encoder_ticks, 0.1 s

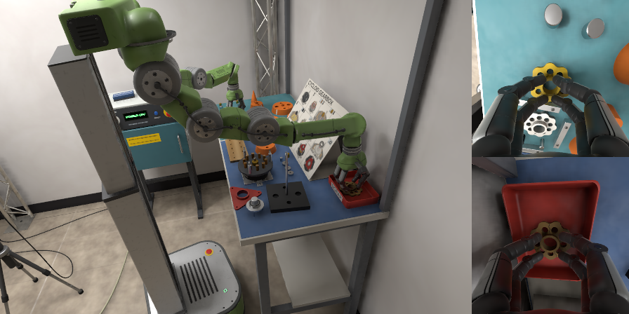R joints 12 34 26 26 151 96 -27, 655 -317 34, 10 -2 -99, -97 24 -10, 25, tips 18 -20 146, 18 21 147, -18 21 147, -18 -20 147. L joints 34 30 30 24 148 103 -67, 540 504 25, 0 0 -100, 100 -2 0, 8, tips 19 10 145, 18 -14 146, -18 -10 145, -18 10 145. Torso joints 770. Base. Camera 9 -951 759, 27 79 -56, 92 -38 -11
2181,2433,2346,2340,3766,3136,1744,25,18,-20,146,18,21,147,-18,21,147,-18,-20,147,2435,2394,2392,2326,3736,3214,1288,8,19,10,145,18,-14,146,-18,-10,145,-18,10,145,770,0,0,2048

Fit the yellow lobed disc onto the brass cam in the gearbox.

2181,2422,2372,2346,3754,3162,1733,25,18,-20,146,18,21,147,-18,21,147,-18,-20,147,2435,2398,2389,2323,3736,3214,1288,0,18,2,142,18,1,140,-18,0,140,-18,-2,140,770,0,0,2048
